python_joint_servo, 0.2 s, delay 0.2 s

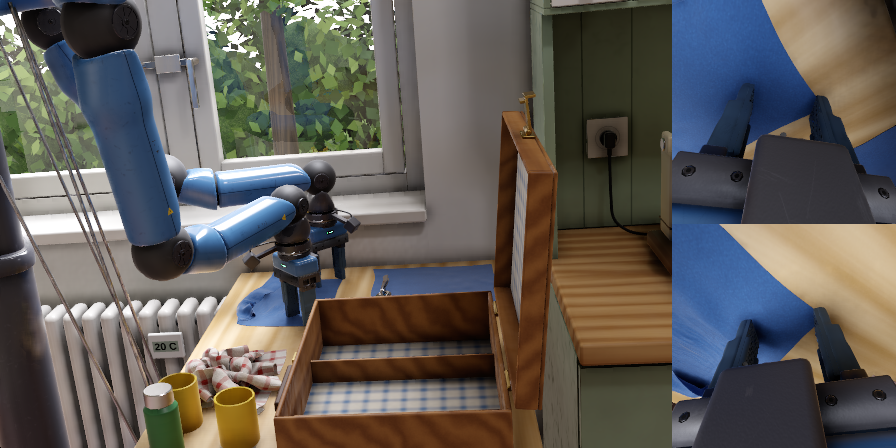R joints -27 1 93 0 -94 20, 403 -48 16, 0 0 -100, 13 -99 0, 54. L joints -13 19 69 0 -89 113, 538 106 16, -1 0 -100, 98 17 -1, 54. Torso joints 770. Base. Camera -185 -1514 659, 41 87 -28, 89 -45 -10
right.servo_j([-0.477, 0.021, 1.626, 0.003, -1.647, 0.344])
right.gripper.move(0.054)
left.servo_j([-0.234, 0.340, 1.205, 0.002, -1.549, 1.978])
left.gripper.move(0.054)
torso.move(0.770)
base.move(0.000, 0.000, 0.000)

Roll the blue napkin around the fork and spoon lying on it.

right.servo_j([-0.476, 0.022, 1.617, 0.003, -1.639, 0.343])
left.servo_j([-0.233, 0.342, 1.192, 0.001, -1.539, 1.977])
